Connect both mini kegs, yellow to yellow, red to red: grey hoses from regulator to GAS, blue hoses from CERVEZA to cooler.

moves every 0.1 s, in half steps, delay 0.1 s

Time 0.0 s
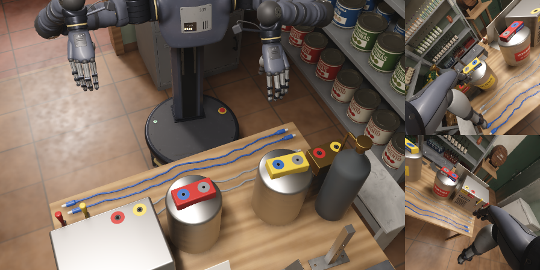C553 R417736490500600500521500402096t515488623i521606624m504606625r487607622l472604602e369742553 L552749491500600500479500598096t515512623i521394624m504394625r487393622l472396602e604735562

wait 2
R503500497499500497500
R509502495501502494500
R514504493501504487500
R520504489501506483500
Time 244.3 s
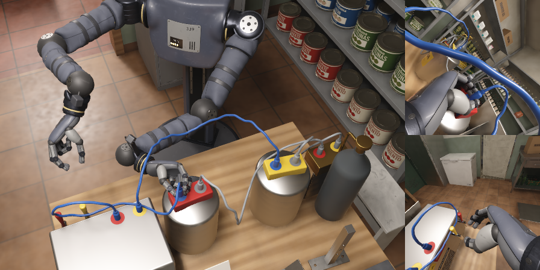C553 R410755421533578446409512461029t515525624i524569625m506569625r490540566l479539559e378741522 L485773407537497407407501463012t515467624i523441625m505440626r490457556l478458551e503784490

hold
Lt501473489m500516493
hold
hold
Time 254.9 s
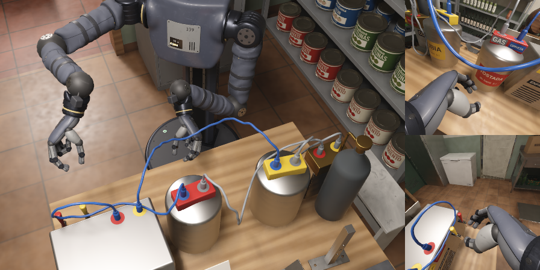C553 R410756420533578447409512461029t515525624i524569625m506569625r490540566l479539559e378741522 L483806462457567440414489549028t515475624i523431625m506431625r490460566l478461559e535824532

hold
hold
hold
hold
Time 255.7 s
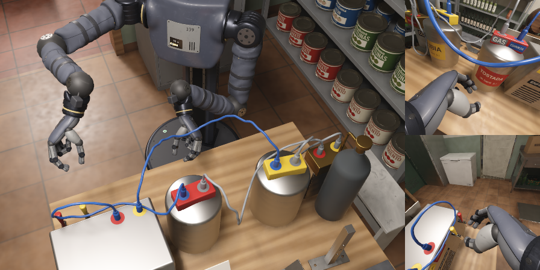C553 R410756420533578447409512461029t515525624i524569625m506569625r490540566l479539559e378741522 L483806462457568440414489549028t515475624i523431625m506431625r490460566l478461559e535824532

hold
hold
hold
hold
hold
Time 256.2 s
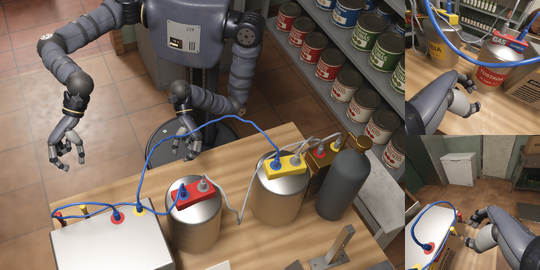C553 R410756420533578447409512461029t515525624i524569625m506569625r490540566l479539559e378741522 L483806462457567440414489549028t515475624i523431625m506431625r490460566l478461559e535824532

hold
hold
hold
hold
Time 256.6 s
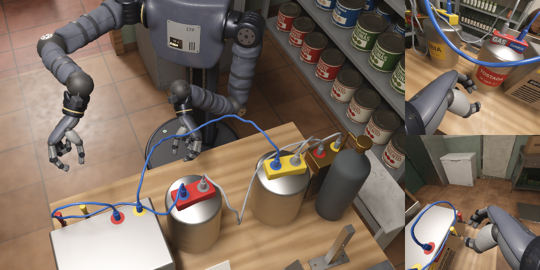C553 R410756420533578447409512461029t515525624i524569625m506569625r490540566l479539559e378741522 L483806462457567440414489549028t515475624i523431625m506431625r490460566l478461559e535824532

done
